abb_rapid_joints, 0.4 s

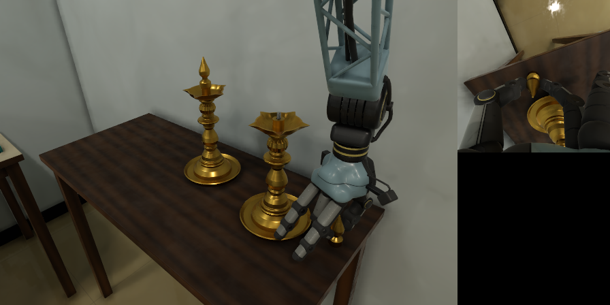R joints 31 73 30 87 -56 35 -148, 762 -132 48, 0 0 -100, -100 7 0, 23, tips 0 -26 175, 30 119 162, 0 20 178, -30 122 160. Torso joints 697. Camera 346 -462 522, 40 77 -50, 88 -48 -4
MoveAbsJ [31.0,73.1,29.8,87.1,-55.6,35.5,-148.0], vmax, fine, tool0;
g_MoveTo 22.5;
Set_thumb [0.0,-25.6,175.3];
Set_index [30.3,119.2,161.9];
Set_middle [0.0,20.2,177.6];
Set_ring [-30.3,121.6,159.7];
Set_torso [697.1];

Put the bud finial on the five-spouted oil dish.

MoveAbsJ [31.7,70.8,30.6,88.8,-54.8,36.3,-148.3], vmax, fine, tool0;
g_MoveTo 6.8;
Set_thumb [0.0,-11.2,169.8];
Set_index [30.3,109.9,169.0];
Set_middle [0.0,-2.0,168.1];
Set_ring [-30.3,109.5,169.0];
